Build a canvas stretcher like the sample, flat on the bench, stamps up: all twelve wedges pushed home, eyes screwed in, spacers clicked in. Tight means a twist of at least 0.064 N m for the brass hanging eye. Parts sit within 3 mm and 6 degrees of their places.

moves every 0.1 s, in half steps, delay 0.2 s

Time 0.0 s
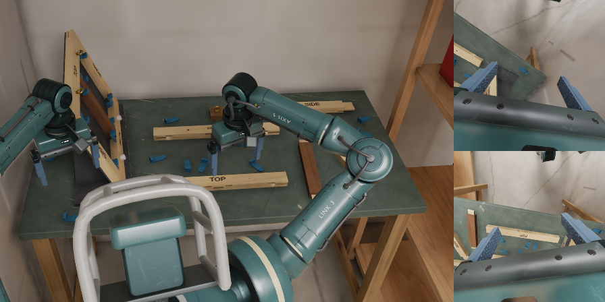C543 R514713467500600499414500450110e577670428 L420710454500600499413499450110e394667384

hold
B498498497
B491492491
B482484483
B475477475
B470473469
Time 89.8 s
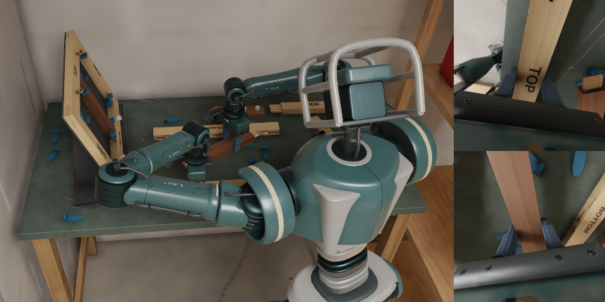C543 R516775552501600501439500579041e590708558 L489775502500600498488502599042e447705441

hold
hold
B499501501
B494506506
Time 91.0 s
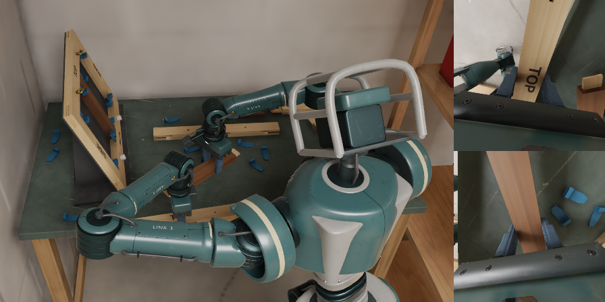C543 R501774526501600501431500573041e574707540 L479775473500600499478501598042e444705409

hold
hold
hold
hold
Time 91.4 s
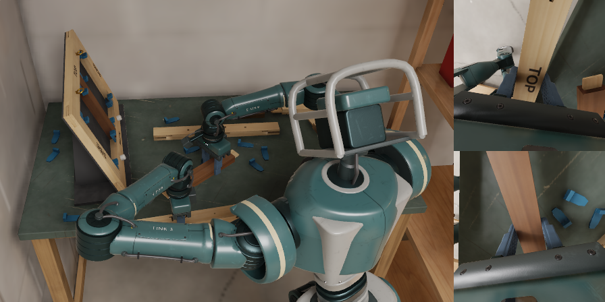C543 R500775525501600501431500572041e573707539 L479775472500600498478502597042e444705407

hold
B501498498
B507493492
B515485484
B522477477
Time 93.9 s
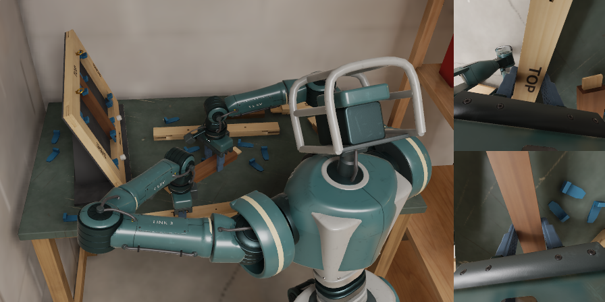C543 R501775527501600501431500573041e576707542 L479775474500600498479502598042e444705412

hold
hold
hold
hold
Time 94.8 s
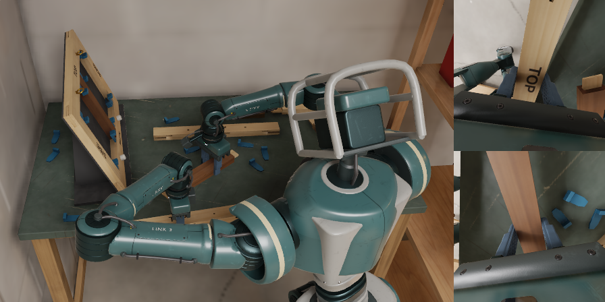C543 R500775525501600501431500572041e573707539 L479775472500600498478502597042e444705407

B523476475
B524474473
B522476476
B516482482
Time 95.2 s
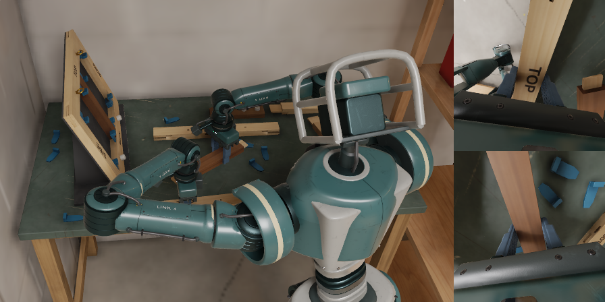C543 R507775538501600501435500576041e581707548 L483775486500600498483502598042e445705423

B508492491
hold
hold
hold
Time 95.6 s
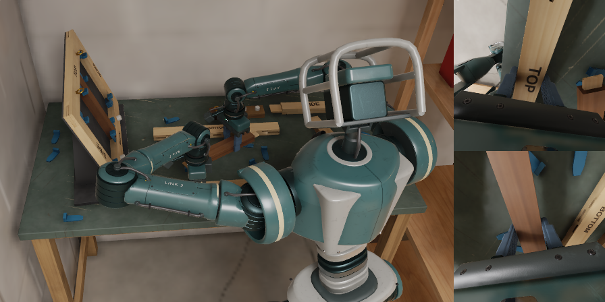C543 R516775552501600500439500579041e590708558 L489775502500600498488502599042e447705441

hold
hold
hold
hold
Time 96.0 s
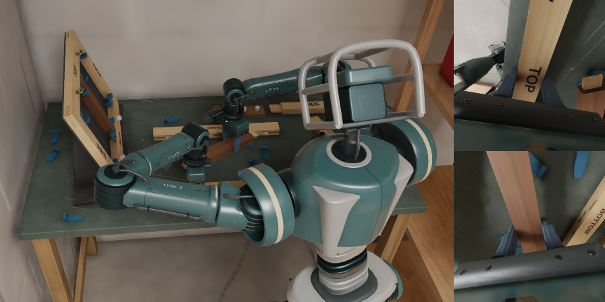C543 R515775551501600501439500579041e589707557 L488775501500600498488502599042e447705440

B496504504
B488512513
B480520522
B475524527
B475524527
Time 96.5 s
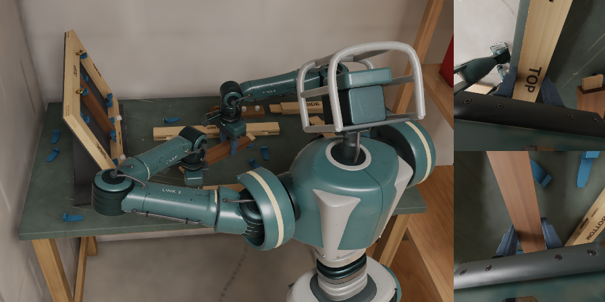C543 R511775545501600500437500577041e587708555 L486775494500600498485502599042e446705435

B478521523
B486514515
B494506506
hold
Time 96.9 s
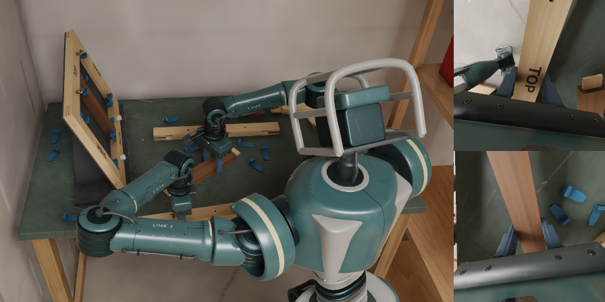C543 R501775527501600501431500573041e575707540 L479775474500600498478502598042e444705410

hold
hold
hold
hold
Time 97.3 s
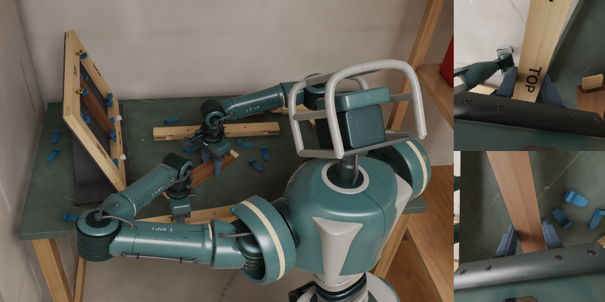C543 R500775525501600501431500572041e573707538 L479775472500600498478502597042e444705407

hold
B501499499
B506494494
B513486485
B520478476
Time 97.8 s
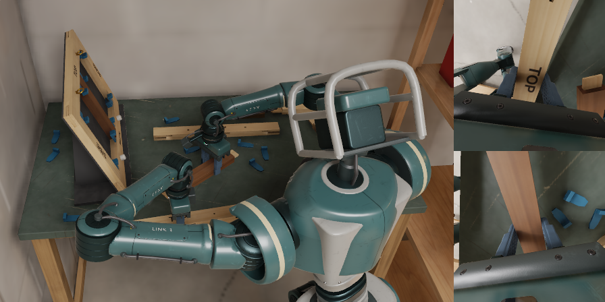C543 R500775525501600501431500572041e573707539 L479775472500600498478502597042e444705407

B524474472
B524475473
B519480478
B511488487
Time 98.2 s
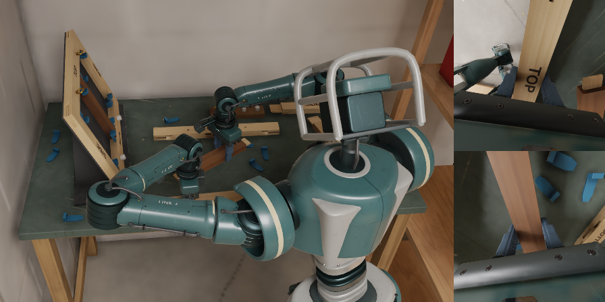C543 R511775543501600501436500577041e583707550 L485775492500600498485502599042e445705427

hold
hold
hold
hold
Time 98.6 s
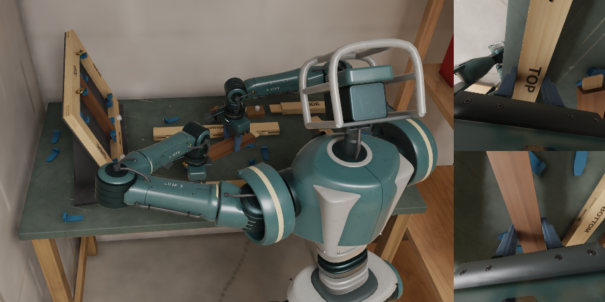C543 R516775552501600501439500579041e590708558 L489775501500600498488502599042e447705441

hold
hold
hold
B498502502
B492508509
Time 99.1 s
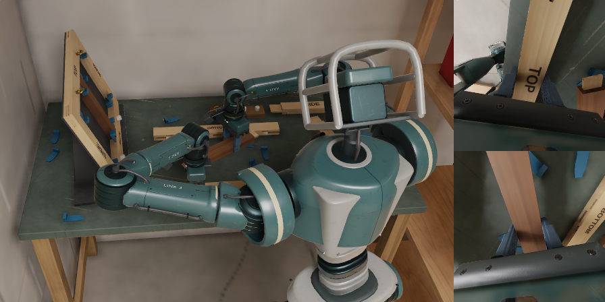C543 R516775551501600501439500579041e590707557 L489775501500600498488502599042e447705440

B484516518
B478522525
B475525527
B476524525
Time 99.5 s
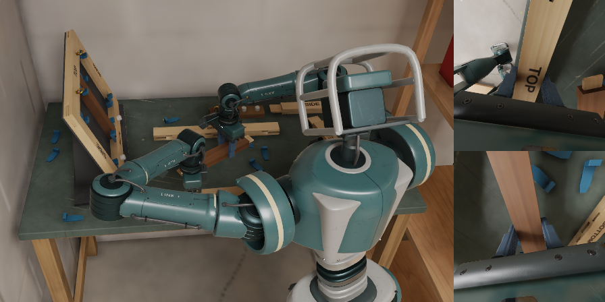C543 R512775545501600500437500578041e586708553 L486775494500600498485502599042e446705432

B482518519
B490509511
hold
hold
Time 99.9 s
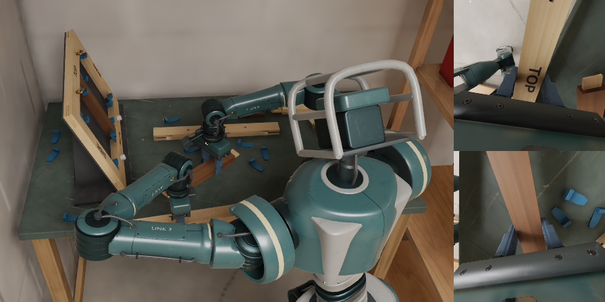C543 R500774524501600501431500572041e574707539 L479775471500600499478501597042e444705408

hold
hold
hold
hold
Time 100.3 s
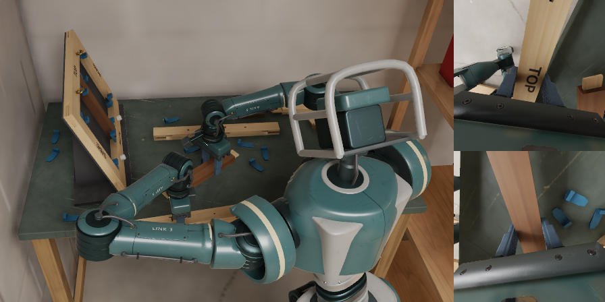C543 R500775525501600501431500572041e573707539 L479775472500600498478502597042e444705407

hold
B503497497
B509490489
B517482480
B523476474
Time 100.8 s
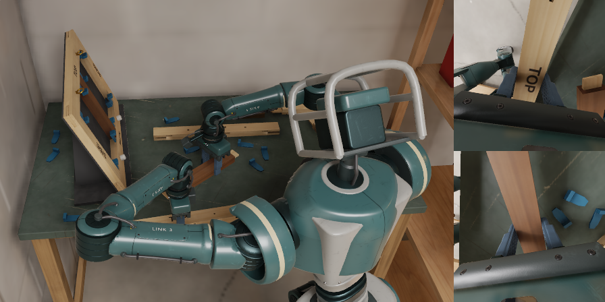C543 R500775525501600501431500572041e574707539 L479775472500600498478502598042e444705408

B525474472
B522476475
B516483483
B507493492
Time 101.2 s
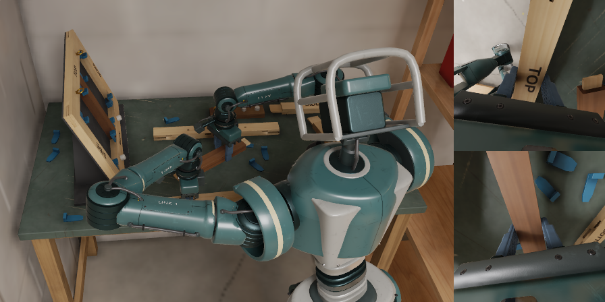C543 R510775543501600501436500577041e585707552 L485775492500600498485502599042e446705430

hold
hold
hold
hold
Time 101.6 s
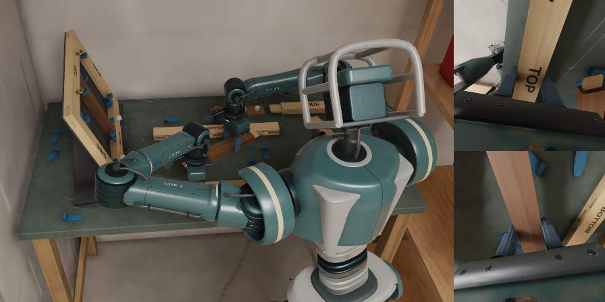C543 R516775551501600501439500579041e590708557 L489775501500600498488502599042e447705441

hold
hold
hold
B497502508
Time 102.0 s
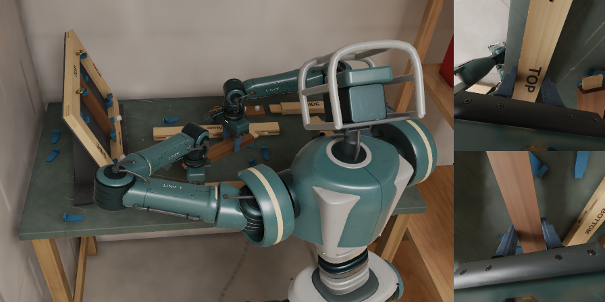C543 R515775551501600501439500579041e590707557 L489775501500600498488502599042e447705440

B490504523
B483507540
B478510554
B475511562
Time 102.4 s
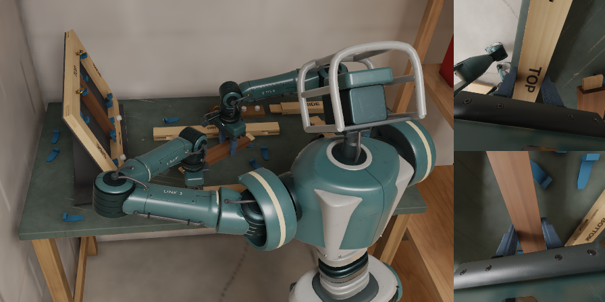C543 R513775548501600500437500577041e587707555 L487775496500600498485502599042e447705434

B473511565
B473511563
B477510555
B483507543
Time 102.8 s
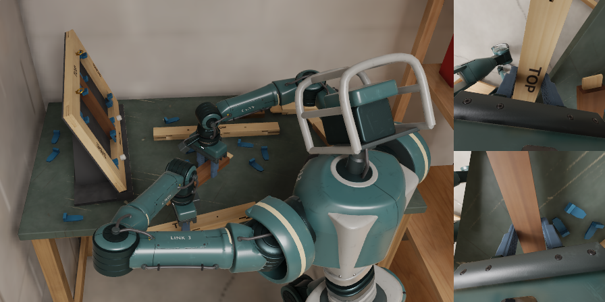C543 R496775518501600501422500563041e569707543 L482775463501600498465502594042e454705398

B490504527
hold
hold
hold
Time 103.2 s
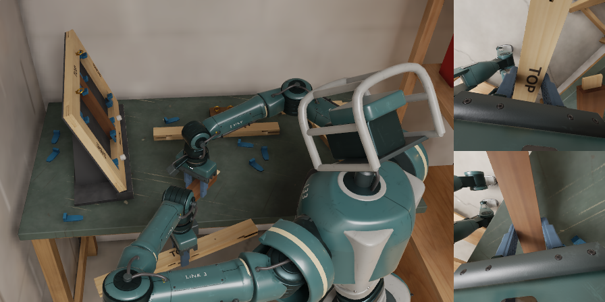C543 R489775500501600501415500553041e557707532 L482775444501600499455501589042e463705373

hold
hold
B501500498
B504498489
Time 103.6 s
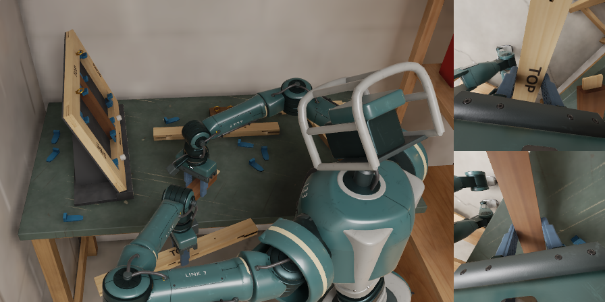C543 R490775501501600501416500554041e557707532 L481775445501600498455502589042e463705373

B510495474
B516491458
B521488445
B524487437
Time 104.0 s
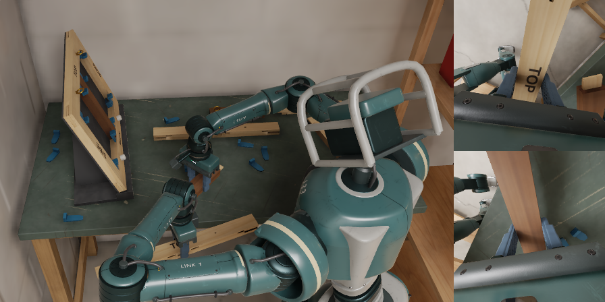C543 R492774509501600501419500558041e560707535 L481775453501600499460501592042e460705380

B525486434
B523487438
B520489447
B516492459
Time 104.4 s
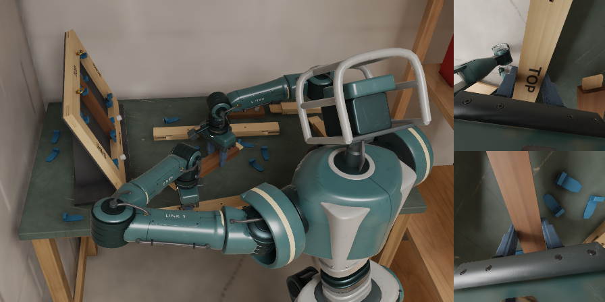C543 R506775537501600501431500573041e577707549 L484775485500600498478502598042e450705415

B510495475
hold
hold
hold
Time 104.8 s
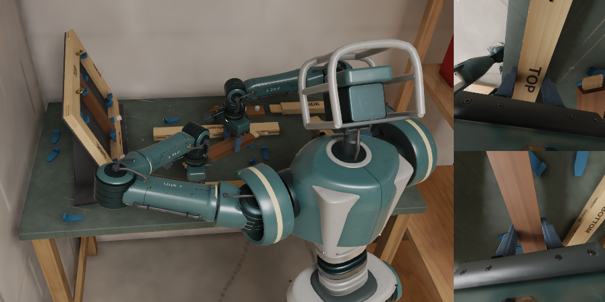C543 R516775552501600501440500580041e590707557 L489775502500600498489502599042e447705441

hold
hold
hold
hold
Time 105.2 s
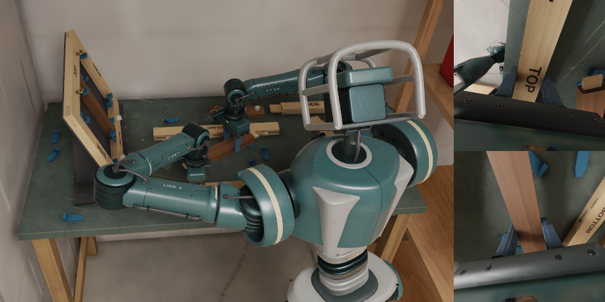C543 R516775551501600501439500579041e590707557 L489775501500600498489502599042e447705440

B499501501
B494506508
B485514518
B478522526
B475525529
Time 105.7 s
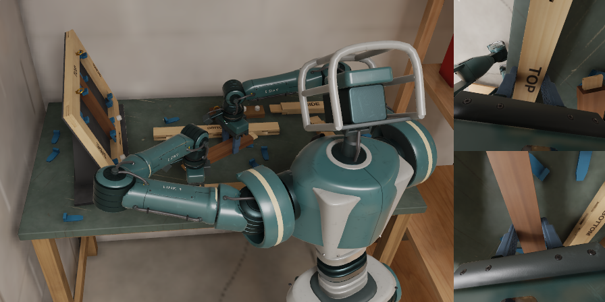C543 R514775548501600500438500579041e589707555 L488775497500600498487502599042e447705438

B476524528
B481518522
B490509512
hold
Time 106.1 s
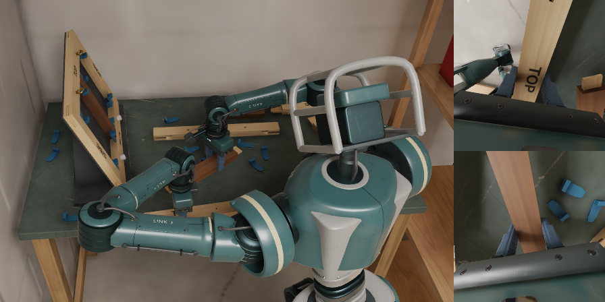C543 R501775527501600501432500573041e576707542 L479775475500600498479502598042e444705413

hold
hold
hold
hold
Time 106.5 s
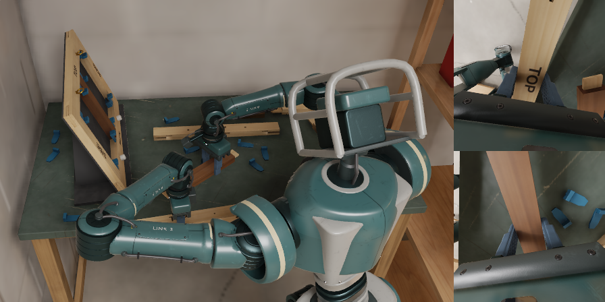C543 R500775525501600501431500572041e573707539 L479775472500600498478502597042e444705407

hold
hold
B503497497
B509490488
B517482479
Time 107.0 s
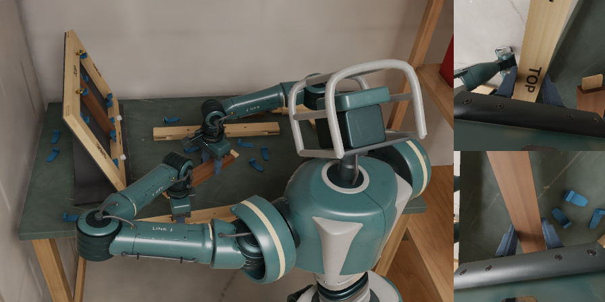C543 R500775525501600501431500572041e573707539 L479775472500600498478502597042e444705407

B522476472
B524474470
B521478474
B515485482
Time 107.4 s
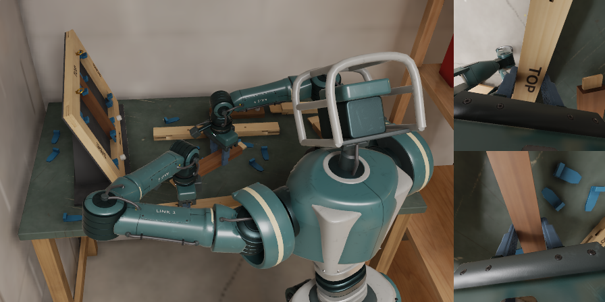C543 R506775535501600501434500575041e582707548 L482775483500600498482502598042e445705424

B506494493
hold
hold
hold
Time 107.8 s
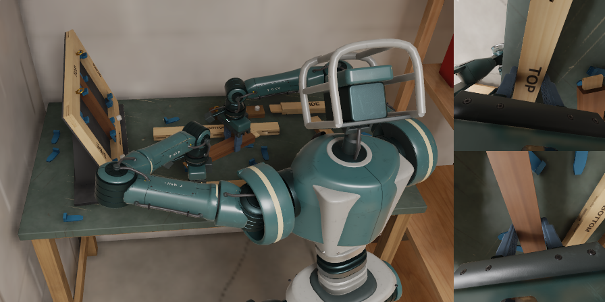C543 R516775552501600500439500580041e591708557 L489775502500600498489502599042e447705441

hold
hold
hold
B499501501
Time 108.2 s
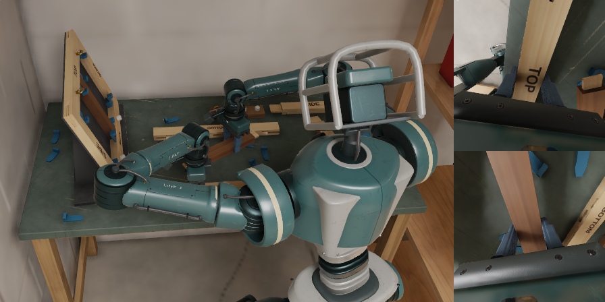C543 R516775551501600501439500579041e590707557 L489775501500600498489502599042e447705440

B495505506
B487513515
B480520525
B475524530
B475524529
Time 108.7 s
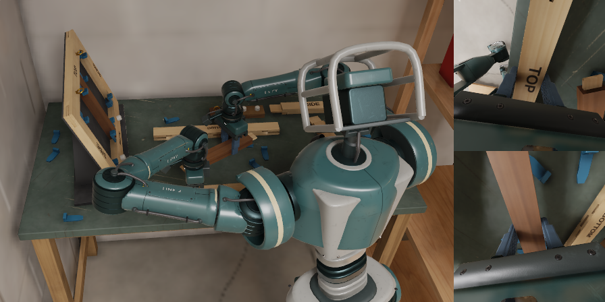C543 R513775547501600500438500578041e587707553 L487775496500600498487502599042e446705434

B480520523
B489512514
hold
hold
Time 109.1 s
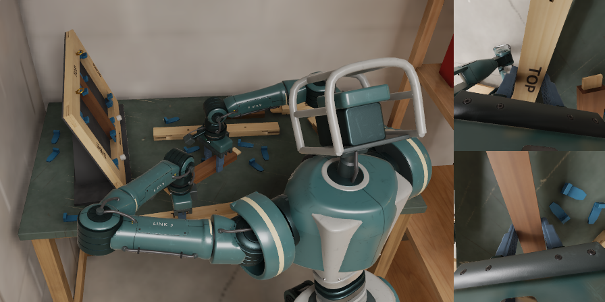C543 R502775528501600501432500573041e574707540 L480775475500600498479502598042e444705409

hold
hold
hold
hold
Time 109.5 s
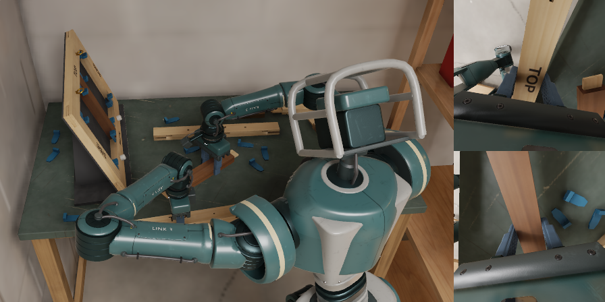C543 R500775525501600501431500572041e573707539 L479775472500600498478502597042e444705407

hold
B502498498
B508492490
B516483480
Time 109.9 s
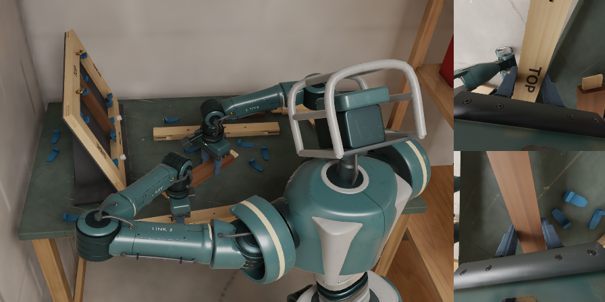C543 R500775525501600501431500572041e573707539 L479775472500600498478502597042e444705407

B522476472
B524474469
B521477472
B515483480
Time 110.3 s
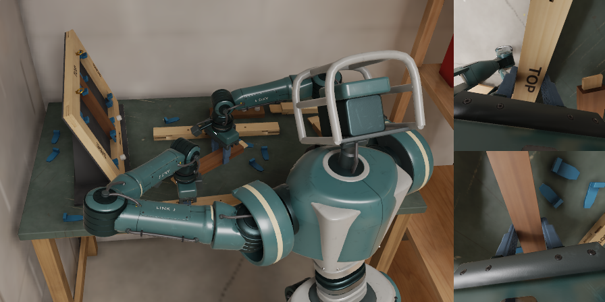C543 R507775537501600501435500576041e581707547 L483775485500600498483502598042e445705423

B507493492
hold
hold
hold
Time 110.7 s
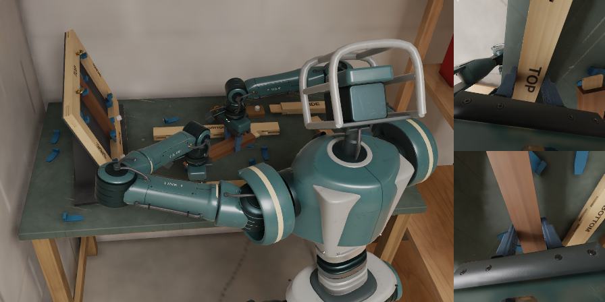C543 R516775552501600500440500580041e591708557 L489775502500600498489502599042e447705441

hold
hold
hold
hold
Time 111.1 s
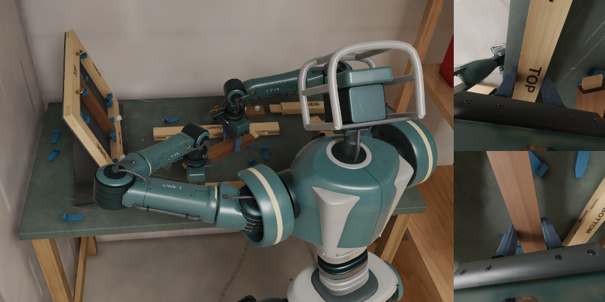C543 R516775551501600501439500579041e590707556 L489775501500600498489502599042e447705440

B498503499
B495509498
B492517497
B490523496
B487527495
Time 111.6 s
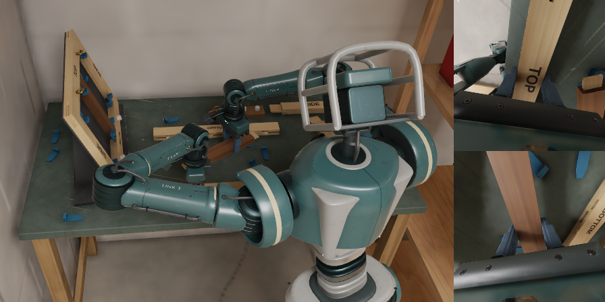C543 R515775550501600501440500580041e589707555 L488775499500600498489502599042e446705439

B485531494
B484533493
B485533493
B486531494
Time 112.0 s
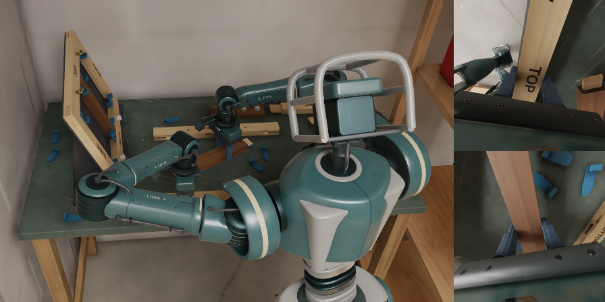C543 R510775542501600501441500580041e583707544 L482775492500600498490502600042e437705431

B487527494
B488523495
B491519496
B494512498
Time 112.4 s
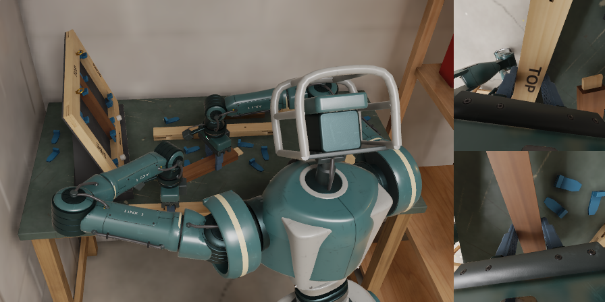C543 R501775529501600501442500582041e575707532 L472775480500600498492502600042e428705422

hold
hold
hold
hold
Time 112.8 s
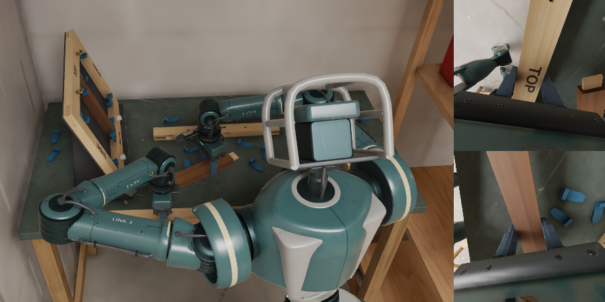C543 R498775525501600501443500582041e572707527 L468775476500600498493502600042e424705417

hold
hold
hold
B501499500
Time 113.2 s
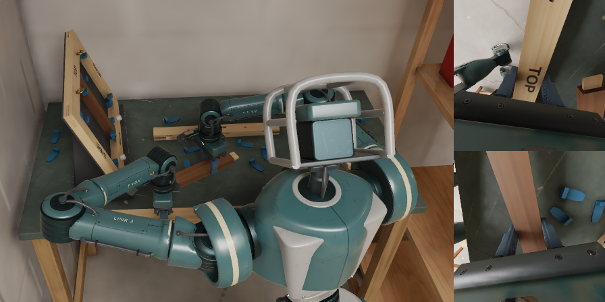C543 R498775525501600501443500582041e573707527 L469775476500600498493502600042e424705418

B503494501
B506487503
B509480504
B512475505
B515471506
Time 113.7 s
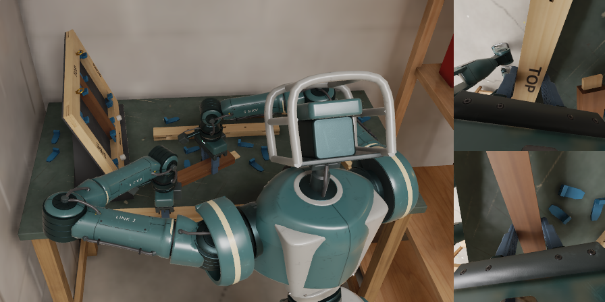C543 R499775527501600501443500582041e574707530 L470775478500600498493502600042e426705419

B516468507
B516467507
B515468507
B515470506
